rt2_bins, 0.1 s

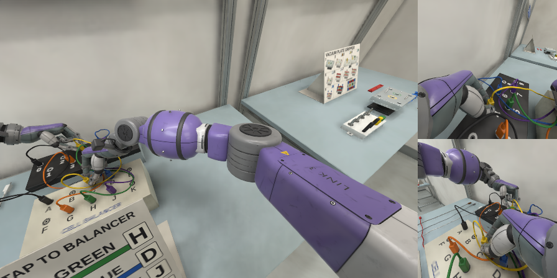R 354 348 127, -55 33 -76, 50 86 1, 0, tips 16 38 124, 16 59 125, 7 45 63, -10 43 56. L 491 477 118, -16 -63 -76, -97 26 -1, 0, tips 17 -36 124, 16 -58 125, 7 -45 62, -11 -44 56. Base. Head 0 46. Camera 146 -1 512, 70 0 -72, 0 -100 0

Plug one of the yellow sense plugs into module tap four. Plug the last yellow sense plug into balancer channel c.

0 128 128 126 128 128 128 255 128 128 128 128 128 128 128 128 128 128 128 128 128 128 126 128 128 128 255 128 128 128 128 128 128 128 128 128 128 128 128 128 128 128 128 128
